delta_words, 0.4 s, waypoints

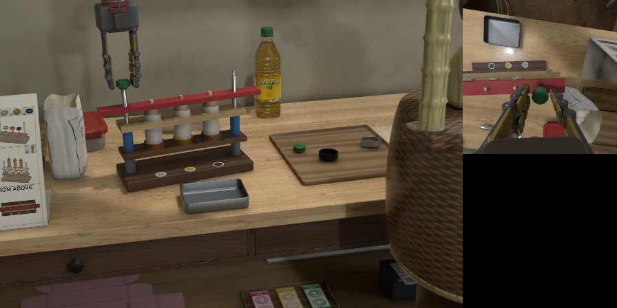R -270 472 1603, 1 100 -1, -93 0 -36, 42. Camera 742, -1 39 92, 100 3 0

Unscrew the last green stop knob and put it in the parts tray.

R up 1 cw 56 tipright 1
